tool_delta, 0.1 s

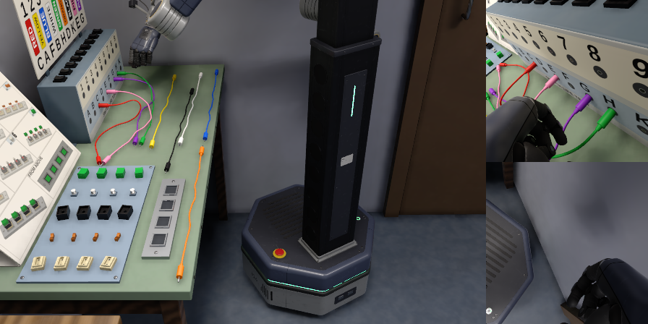R 387 837 1532, 24 86 -44, -41 50 76, 9, tips 18 30 107, 18 65 108, 6 43 74, -10 40 66, -21 39 60. L -382 668 1521, -18 98 12, 42 -4 91, 10, tips 17 -29 106, 18 -65 107, 6 -44 74, -10 -40 64, -21 -39 59. Base. Camera 1531, -2 58 81, 100 4 0

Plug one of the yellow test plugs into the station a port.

R500500500500500500501t500499500i500500500m500500500r500500500l500500500 L484515505495500530499t500500499i500501500m500501500r500500502l500500501 B500500500
